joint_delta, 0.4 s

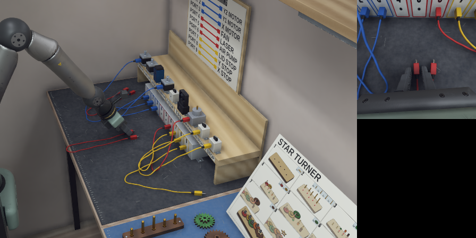R joints 71 24 -4 121 4 0 -1, 182 -535 19, 13 -56 -82, -98 -22 0, 23. Torso joints 435. Camera -1267 -195 1025, 79 -30 -54, -33 -94 4

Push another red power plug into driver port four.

R500501500500500499500477
